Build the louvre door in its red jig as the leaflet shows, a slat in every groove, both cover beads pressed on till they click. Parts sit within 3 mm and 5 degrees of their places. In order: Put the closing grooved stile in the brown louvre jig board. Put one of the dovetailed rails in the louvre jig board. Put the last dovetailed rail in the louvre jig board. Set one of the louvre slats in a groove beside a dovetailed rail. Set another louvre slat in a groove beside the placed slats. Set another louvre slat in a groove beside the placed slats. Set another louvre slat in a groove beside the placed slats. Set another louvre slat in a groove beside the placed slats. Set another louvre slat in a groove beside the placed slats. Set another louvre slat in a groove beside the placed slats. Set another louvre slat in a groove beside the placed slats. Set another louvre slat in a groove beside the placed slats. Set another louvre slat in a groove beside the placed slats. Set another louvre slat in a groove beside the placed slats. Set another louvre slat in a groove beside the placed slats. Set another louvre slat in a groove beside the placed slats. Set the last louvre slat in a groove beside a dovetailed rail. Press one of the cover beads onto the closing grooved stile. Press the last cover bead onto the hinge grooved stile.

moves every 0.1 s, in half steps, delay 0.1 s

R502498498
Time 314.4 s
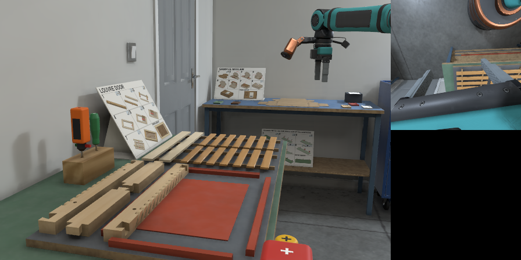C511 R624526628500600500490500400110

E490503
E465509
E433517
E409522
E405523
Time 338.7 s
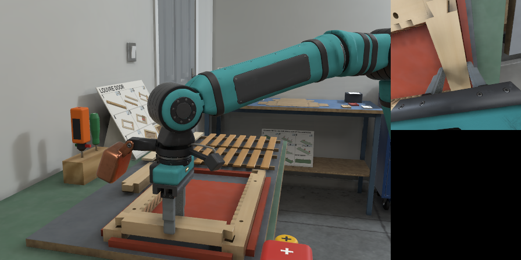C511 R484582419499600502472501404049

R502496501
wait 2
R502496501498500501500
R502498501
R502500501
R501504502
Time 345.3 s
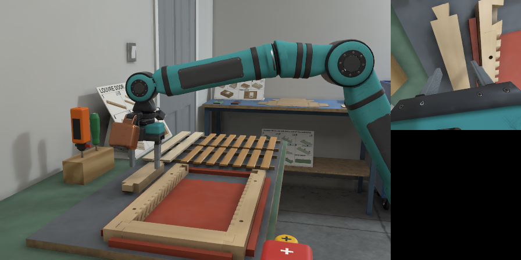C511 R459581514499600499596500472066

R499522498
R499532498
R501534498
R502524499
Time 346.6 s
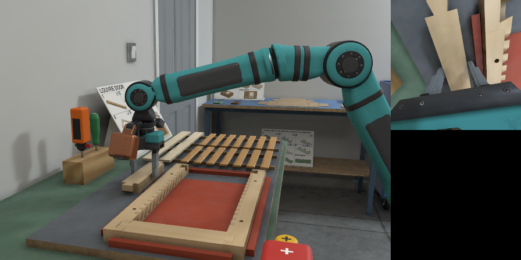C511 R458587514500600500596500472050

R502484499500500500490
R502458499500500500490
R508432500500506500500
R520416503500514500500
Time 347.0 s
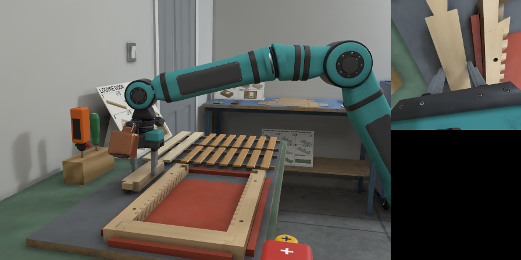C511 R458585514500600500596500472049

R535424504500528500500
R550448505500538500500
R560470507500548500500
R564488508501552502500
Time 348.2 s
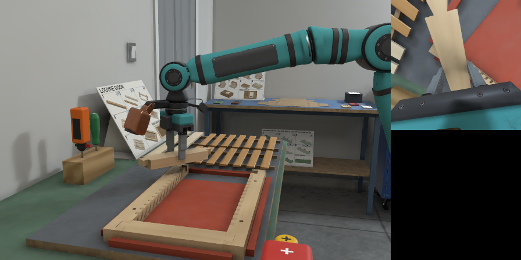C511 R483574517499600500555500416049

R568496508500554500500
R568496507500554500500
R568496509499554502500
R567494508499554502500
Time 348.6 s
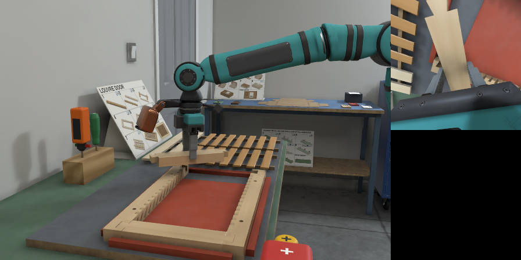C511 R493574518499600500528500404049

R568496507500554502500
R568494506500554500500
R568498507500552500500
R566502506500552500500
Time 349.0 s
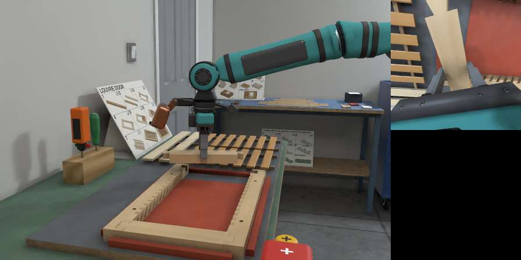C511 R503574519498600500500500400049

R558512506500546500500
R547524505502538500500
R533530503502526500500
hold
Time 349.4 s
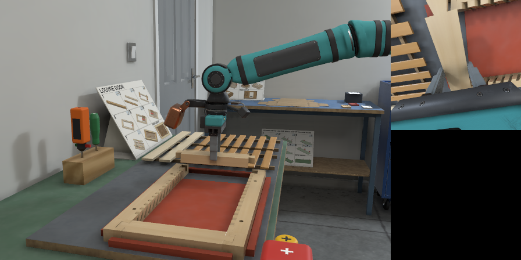C511 R511576520498600500476500403049

hold
hold
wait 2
R502500499
R502504499
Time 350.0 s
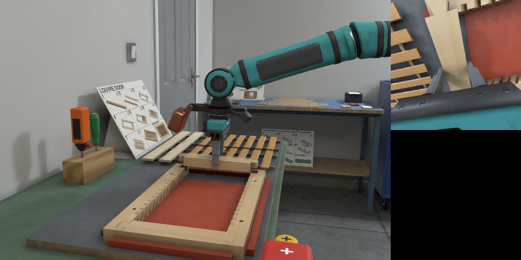C511 R513578520498600501472500404049

R502506499501500502500
R502506499
R504504499
R506502498500500500500
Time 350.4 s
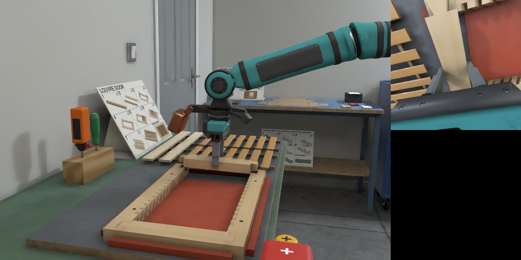C511 R513580520497600501472500404049

R506502498499500498500
R504502499499500496500
R502504499
R500504500499500496500
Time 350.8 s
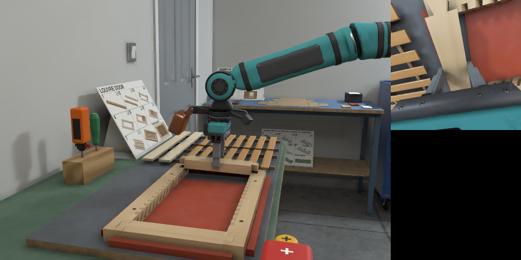C511 R513581520498600501472500404049

hold
hold
hold
hold
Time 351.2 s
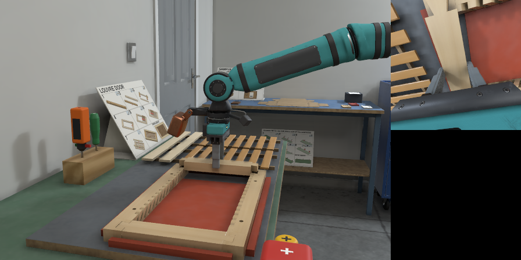C511 R513581520500600501472500404049

R502500499
R502502499502498499500
R502504499
R502506499
R502506499
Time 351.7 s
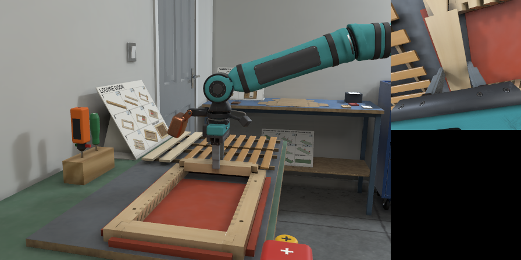C511 R513582520500600501473501404049

R502508499
hold
hold
hold
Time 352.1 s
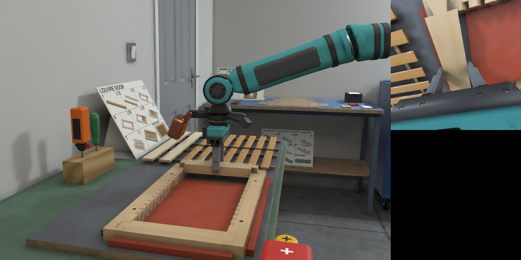C511 R513583520500600501473501404049

hold
hold
R502504501
R502512501
R501518502
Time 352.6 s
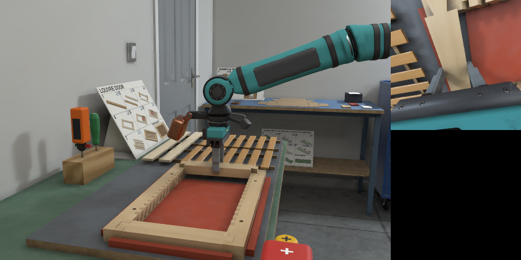C511 R513584520500600501473501404049

R501520502501498502500
hold
R502508501501498502500
hold
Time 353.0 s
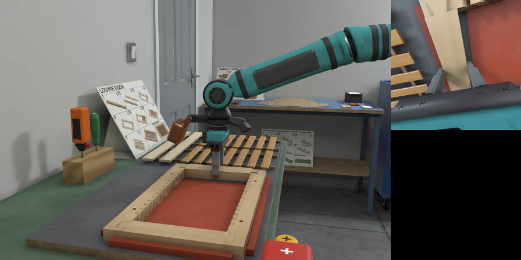C511 R513587520500600501472501404049

hold
hold
R502500501500500500510
R502500501500500500508
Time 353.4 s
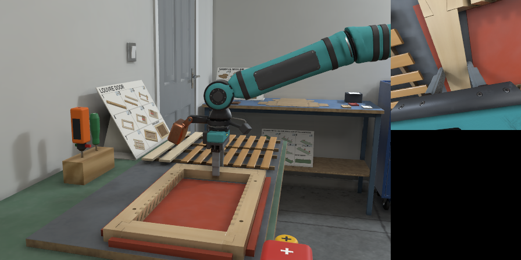C511 R513587520499600501472500404049

hold
hold
R502484499
R502460499500498500500
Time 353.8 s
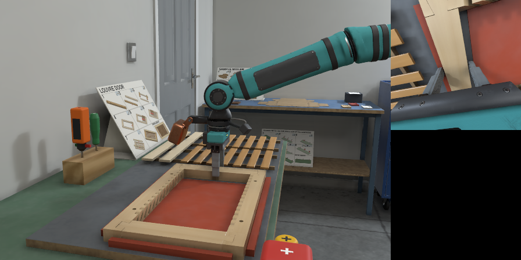C511 R513587520499600501472500404057

R511442516500492500500
R529436542500480500500
R549446572500466500500
R562464592500456500500
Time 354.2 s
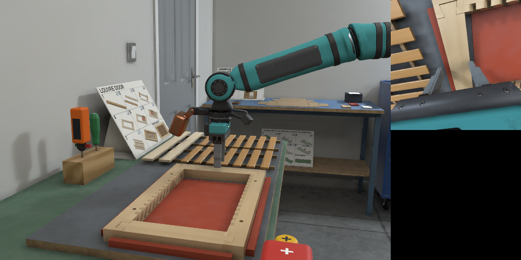C511 R515580523499600501478500403057

R570482604502450500500
R574494609502448500500
R574498611502448500500
R576500612500448498500
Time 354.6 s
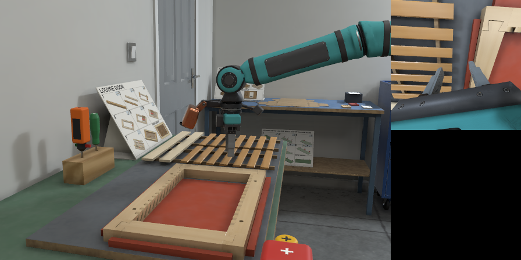C511 R525577539499600501503501400057

R575498613500448498500
R576498613500446498500
R575498611502446498500
R577498611502446499500
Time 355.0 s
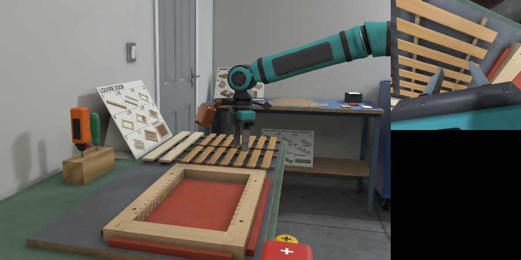C511 R536577556499600500531500405057

R575500610503448499500
R575500612500448500500
R574500612500448500500
R576498613501446498500
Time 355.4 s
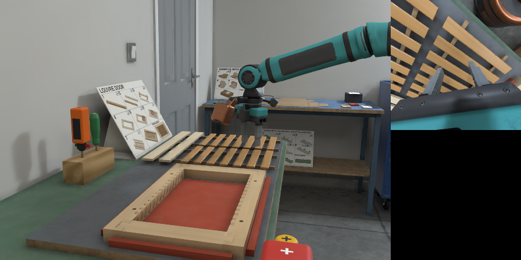C511 R548577575499600500559500419057

R575498611501446498500
R575498612501446498500
R575500612501448499500
R576500612501448499500
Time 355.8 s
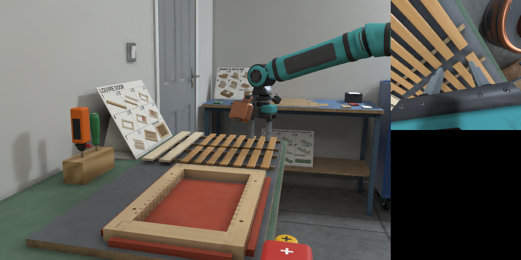C511 R558578590499600499577500436057

R575500609502448499500
R573504608502448499500
R565514597502454499500
R553526577502464499500
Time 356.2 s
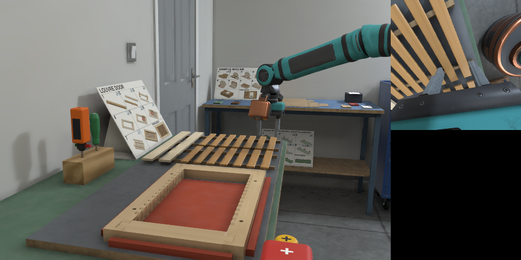C511 R570579608499600499593501462057

R536526552502476499500
R521518529
hold
hold
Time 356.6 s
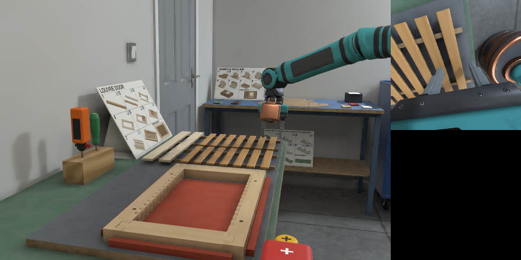C511 R574582615499600500596501472057

hold
hold
R501498498502500499475
hold
hold
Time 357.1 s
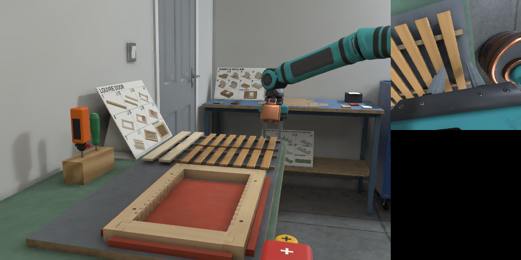C511 R575582615500600500596500472036

R501498498500500500500
R502500499
R503510497
R503522497
R503532495
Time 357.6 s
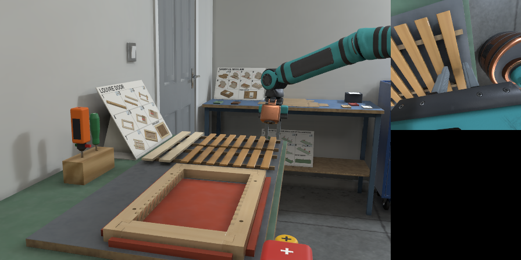C511 R575583615500600500596500472032

R501534498
R501524498
hold
hold
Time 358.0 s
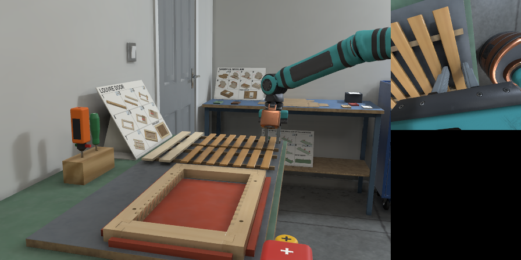C511 R575588615500600500596500472032

hold
hold
R501498498499500498468
hold
hold
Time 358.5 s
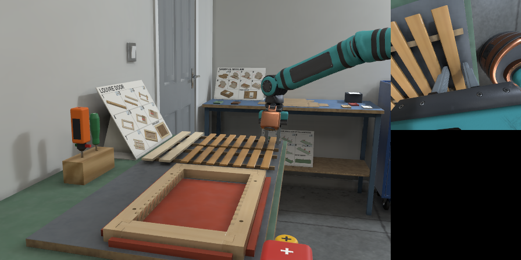C511 R575589615500600500596500472031

hold
R501484498
R499462496502502501500
R488444481505508503500
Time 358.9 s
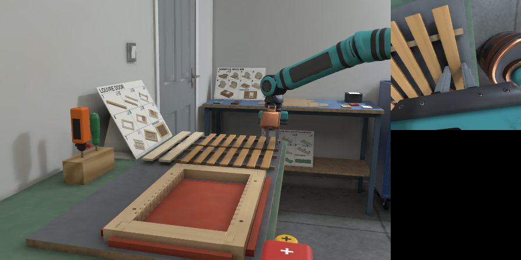C511 R575588615501600500596499472025

R470442453512520507500
R452454425517530509500
R439470404521538512500
R434482397522542513500
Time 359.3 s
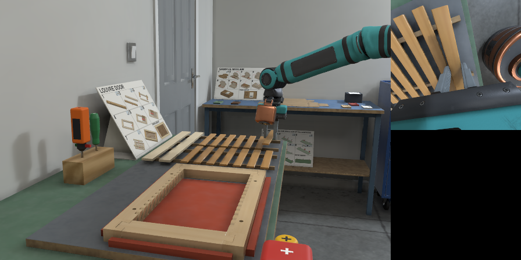C511 R570580608498600506593504463025

R432490392523544514500
R430494392523544515500
R431494392524544514500
R432494391523544514500
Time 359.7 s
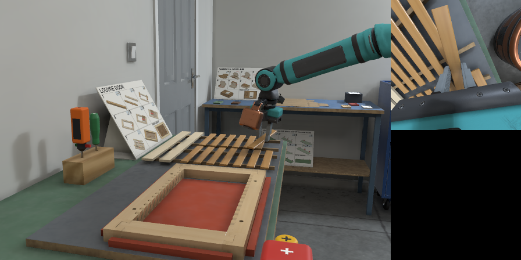C511 R558579591495598521579517441025

R431494392523544515500
R431494391523544515500
R431494389522544515500
R434492390523544514500
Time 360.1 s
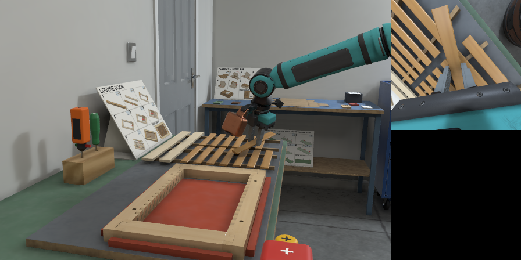C511 R548578575495594534562530427025

R434494390524544515500
R435494391525544514500
R434494391524544514500
R434494389524544515500
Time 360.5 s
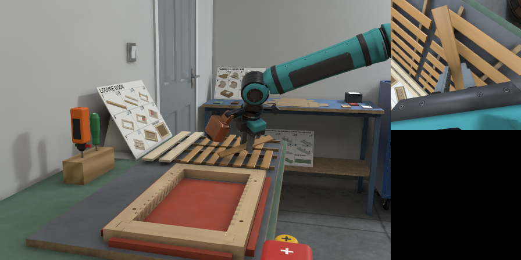C511 R539578560498589545544541420025

R434494390524546515500
R435492391525546513500
R435492391523546513500
R436492390523544513500
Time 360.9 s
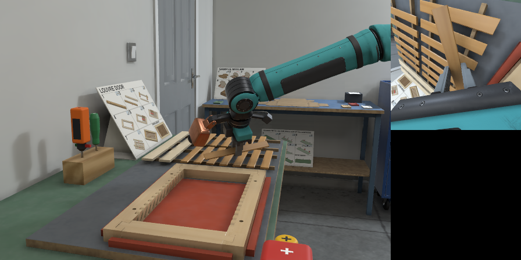C511 R528577542505582557518555419025

R436492390523544514500
R439496390524544512500
R440500394523544512500
R448512407520538511500
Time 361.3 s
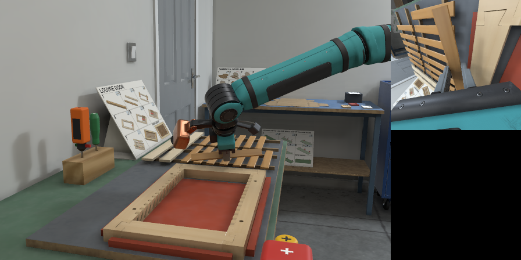C511 R519576527512576564499564423025

R460524426516530507500
R474528451511520505500
hold
hold
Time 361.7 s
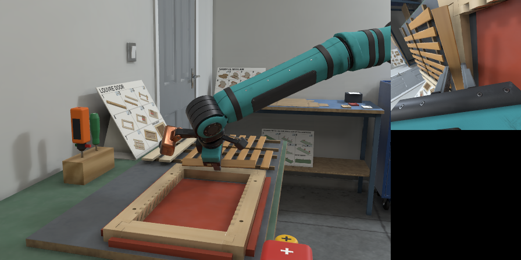C511 R512580516520571568484570431025

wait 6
R500498502
hold
hold
R501504498498500500500
R501508494
